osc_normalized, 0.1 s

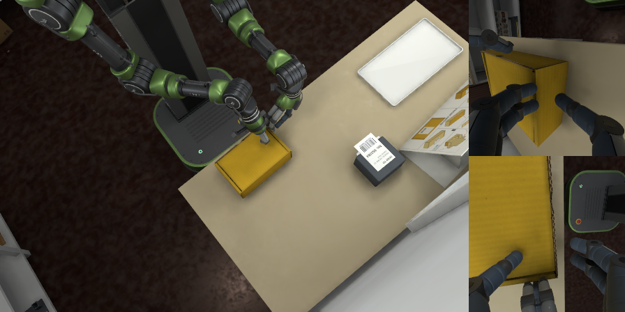R 484 43 913, -11 -1 -99, -99 -6 11, 61, tips 0 -40 145, 12 38 146, -12 38 147. L 500 115 896, 11 -68 -72, 3 73 -68, 21, tips 0 19 145, 12 -21 147, -12 -17 146. Base. Camera 1005 -177 2334, -33 7 -94, 59 80 -14

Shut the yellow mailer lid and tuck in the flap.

[0.000, 0.000, 0.000, 0.000, 0.000, 0.000, 0.09, 0.000, 0.000, 0.000, 0.000, 0.000, 0.000, 0.000, 0.000, 0.000, 0.000, 0.000, 0.000, 0.000, 0.000, 0.000, 0.91, 0.000, 0.000, 0.000, 0.000, 0.000, 0.000, 0.000, 0.000, 0.000, 0.000, 0.000, 0.000]
